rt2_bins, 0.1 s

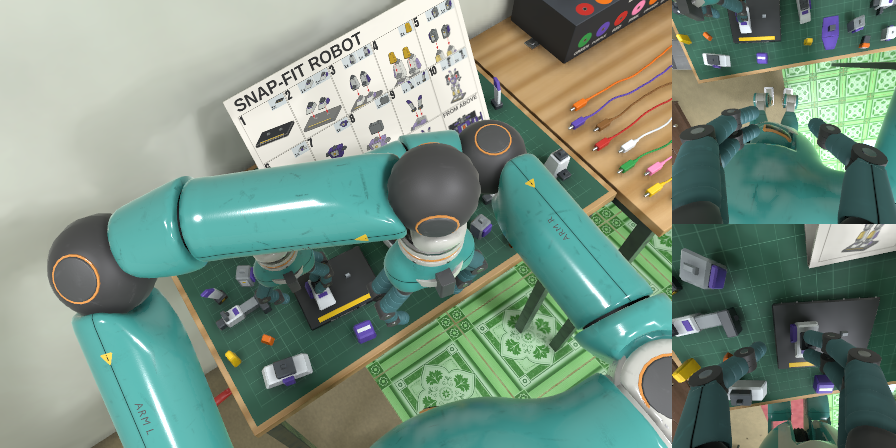R 439 96 49, 0 -4 -100, 9 -100 4, 41, tips 0 -29 145, 12 30 146, -12 29 146. L 274 -47 276, 0 0 -100, 0 -100 0, 54, tips 0 36 145, 12 -35 146, -12 -35 146. Base. Camera 64 62 898, 48 -6 -88, -34 -93 -12

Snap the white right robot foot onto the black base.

0 128 128 134 128 128 128 158 128 128 128 128 128 128 128 128 128 128 128 128 128 128 128 145 128 128 128 128 128 128 128 128 128 128 128 128
